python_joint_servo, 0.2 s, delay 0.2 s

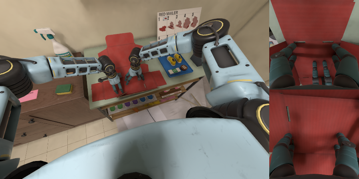R joints 95 30 -123 89 -84 58 145, 490 -112 14, 1 0 -100, -4 100 0, 112, tips 18 -66 131, 19 66 131, -19 66 131, -19 -66 131. L joints 94 11 -119 85 -84 56 70, 467 18 27, 4 -15 -99, 100 -2 4, 92, tips 19 54 131, 19 -55 132, -19 -59 131, -19 60 131. Torso joints 703. Base. Head -17 61. Camera 115 23 573, 46 -17 -87, -30 -95 3
right.servo_j([1.651, 0.516, -2.146, 1.560, -1.470, 1.006, 2.528])
right.gripper.move(0.112)
right.move_thumb(0.018, -0.066, 0.131)
right.move_index(0.019, 0.066, 0.131)
right.move_middle(-0.019, 0.066, 0.131)
right.move_ring(-0.019, -0.066, 0.131)
left.servo_j([1.634, 0.200, -2.069, 1.492, -1.464, 0.971, 1.222])
left.gripper.move(0.092)
left.move_thumb(0.019, 0.054, 0.131)
left.move_index(0.019, -0.055, 0.132)
left.move_middle(-0.019, -0.059, 0.131)
left.move_ring(-0.019, 0.060, 0.131)
torso.move(0.703)
base.move(0.000, 0.000, 0.000)
head.move(-0.305, 1.071)

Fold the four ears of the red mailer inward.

right.servo_j([1.636, 0.511, -2.153, 1.549, -1.476, 0.997, 2.519])
right.gripper.move(0.101)
right.move_thumb(0.019, -0.063, 0.132)
right.move_index(0.019, 0.060, 0.133)
right.move_middle(-0.019, 0.063, 0.132)
right.move_ring(-0.019, -0.061, 0.132)
left.servo_j([1.684, 0.522, -2.071, 1.724, -1.504, 0.837, 1.111])
left.gripper.move(0.076)
left.move_thumb(0.019, 0.044, 0.131)
left.move_index(0.019, -0.044, 0.132)
left.move_middle(-0.019, -0.045, 0.131)
left.move_ring(-0.019, 0.046, 0.131)
head.move(-0.302, 1.069)
